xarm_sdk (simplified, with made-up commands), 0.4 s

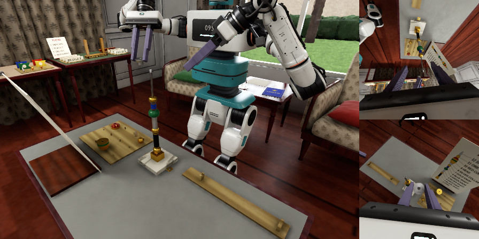R 502 -62 450, 43 21 -88, 44 -90 0, 37. L 443 150 451, 25 -68 -69, 94 34 0, 80. Camera 966 573 604, -64 -60 -48, -68 73 -1
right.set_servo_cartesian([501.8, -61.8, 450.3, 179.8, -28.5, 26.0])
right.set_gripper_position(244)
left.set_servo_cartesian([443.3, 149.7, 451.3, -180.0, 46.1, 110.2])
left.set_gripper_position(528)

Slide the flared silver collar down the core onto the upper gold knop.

right.set_servo_cartesian([510.1, 5.6, 454.8, 180.0, -29.0, 28.4])
right.set_gripper_position(2)
left.set_servo_cartesian([443.4, 149.9, 451.2, -179.9, 46.2, 110.2])
